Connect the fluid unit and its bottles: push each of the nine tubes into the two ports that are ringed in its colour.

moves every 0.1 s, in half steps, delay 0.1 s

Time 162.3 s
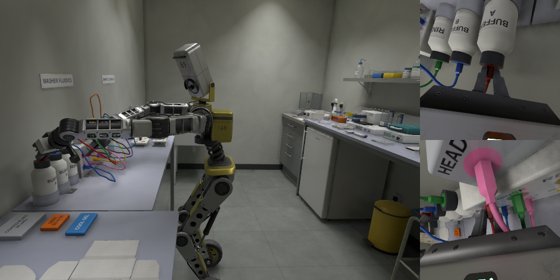C514 R354595546446568450495557582018e417549638 L346577479427558536456500410015e453546486

R502500501 L500500500
R502502501
R503498502 L504500500
R513486513 L518484492
R524472519 L532472484497500501500
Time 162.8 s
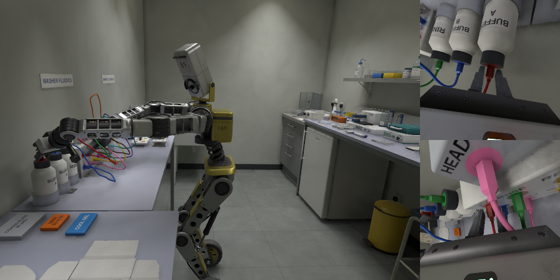C514 R355594547446568450495557582024e417549638 L347576479427558536456500410024e453546486

R523462509 L537476492490506494500
R524456495 L539484500484512488500
R539442486 L551484500480512486500
R557428485 L568478496482510487500
R575430491 L575472491488506493500
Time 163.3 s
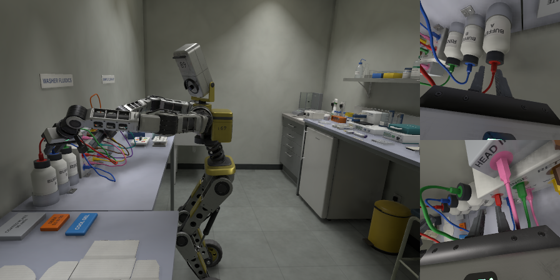C514 R364582547446568450495557582024e416541643 L359570477434568533449493414024e461542482

R582438499 L572470484
R586446507 L568468480
R589452515 L565466476
R583460521 L561468475
R572466524 L551472477
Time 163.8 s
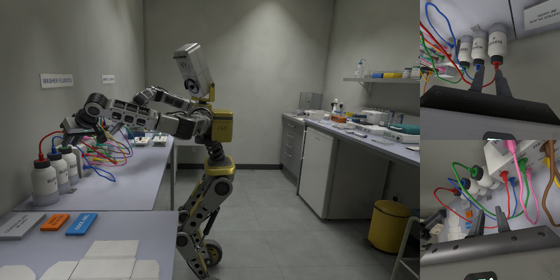C514 R387566548446567449495557582024e418527648 L378561472436570532448490415024e477543477

R553478520 L537480480
R532488512 L521486487
R515494506 L509494493
R503498502
hold
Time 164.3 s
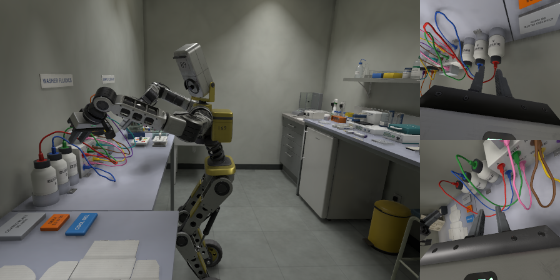C514 R397561552446567450495557582024e420521652 L385557468436570532447491415024e482545476

hold
hold
hold
hold
hold
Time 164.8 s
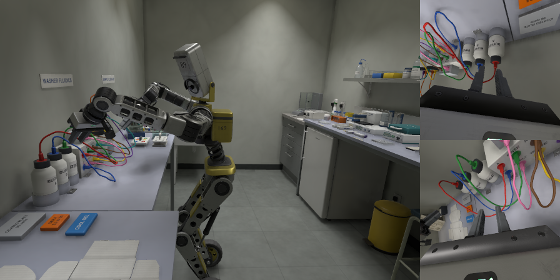C514 R397561552446568450495557582024e420521652 L385557468436570532447491415024e482545476

hold
hold
hold
hold
hold
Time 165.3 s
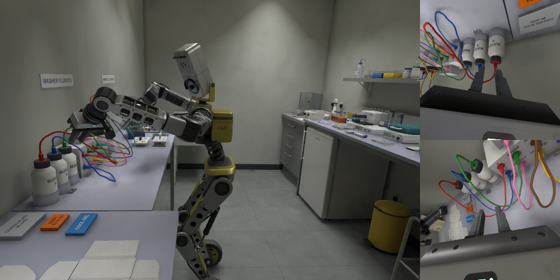C514 R397561552446568450495557582024e420521652 L385557468436570532447491415024e482545476

done
